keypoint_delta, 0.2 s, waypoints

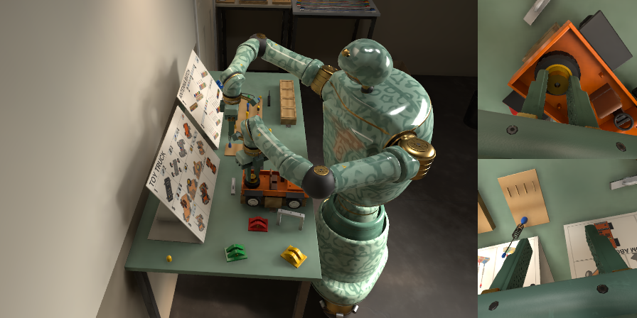R -26 843 1137, -1 100 0, -6 0 -100, 64. L 47 907 930, 0 100 0, 87 0 49, 23. Base. Camera 1017, 0 66 75, 100 0 0

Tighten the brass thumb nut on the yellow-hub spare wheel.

R500500500 L500501500481499490520499514 B500500500
